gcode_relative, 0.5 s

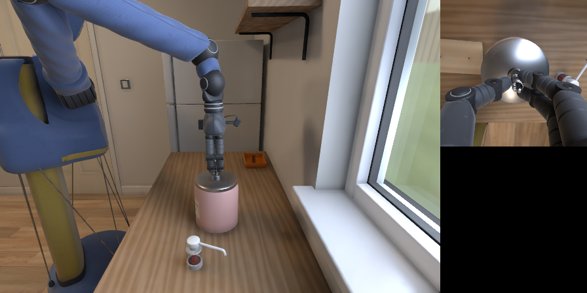R 421 -794 217, -1 -5 -100, -53 -84 5, 9, tips 0 -15 175, 15 16 177, -15 16 177. Base. Camera 55 -1435 548, 48 81 -34, 86 -52 -1

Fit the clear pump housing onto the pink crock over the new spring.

G91 G1 X-0.7 Y-0.4 Z29.6 A0.0 B0.0 C0.0 S71.4
M100 (thumb) 0.0 -31.6 1.2
M100 (index) 0.0 29.8 1.1
M100 (middle) 0.0 30.5 1.1
